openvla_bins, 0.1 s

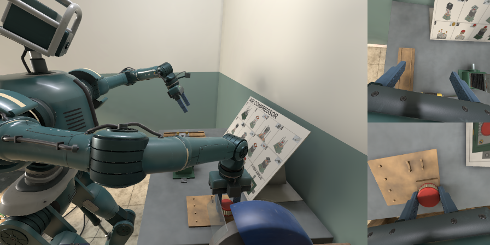R 133 258 569, 1 93 38, 99 -5 10, 43. L 14 -82 948, 51 82 27, -13 38 -92, 98. Base. Camera 497, -1 -93 -38

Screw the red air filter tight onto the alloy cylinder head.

127 119 126 128 125 127 91 128 128 128 128 128 128 228 128 128 128
